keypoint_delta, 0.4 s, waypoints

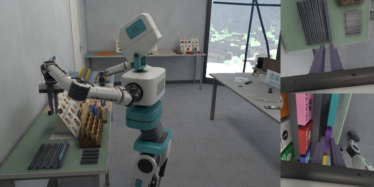R -314 750 2027, 2 98 -18, 100 0 8, 15. L -487 541 1347, -1 100 1, 100 1 8, 14. Base. Camera 864, 0 31 95, 100 0 0

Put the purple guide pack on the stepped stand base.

R500482500515501501485501498 L499500501502500498502500498 B500500500
